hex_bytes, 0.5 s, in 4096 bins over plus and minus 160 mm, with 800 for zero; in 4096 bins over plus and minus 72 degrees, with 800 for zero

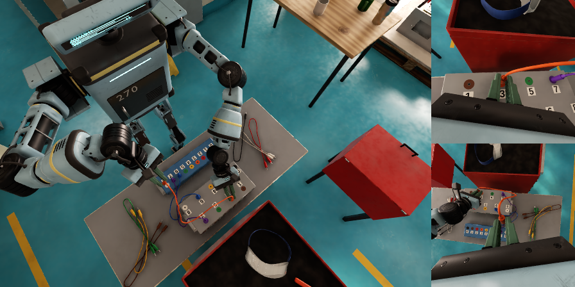R -161 713 172, 37 89 -26, -55 -2 -84, 11. L 84 994 170, 31 69 -66, -91 0 -42, 11. Base. Camera 1149, 1 92 39, 100 -2 0

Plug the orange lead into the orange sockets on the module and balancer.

8185674D07989E5878FEE7547F989F800800800FED800800800
